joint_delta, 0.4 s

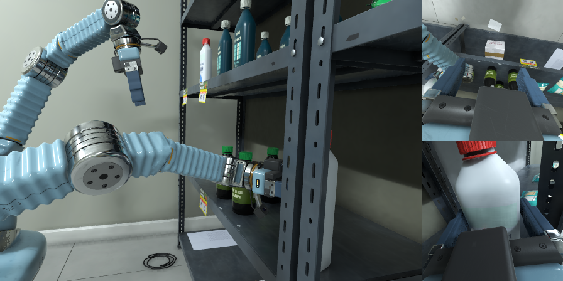R joints -11 69 14 48 -125 86 107, 794 -215 160, 56 -83 0, -83 -56 0, 94. L joints 0 16 46 74 -30 96 -143, 457 91 334, 19 -8 -98, 6 100 -7, 94. Torso joints 232. Camera 451 -643 307, 27 96 -11, 96 -27 2

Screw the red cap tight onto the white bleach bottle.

R484486524562495558522500 L501499500503501498500500 T501
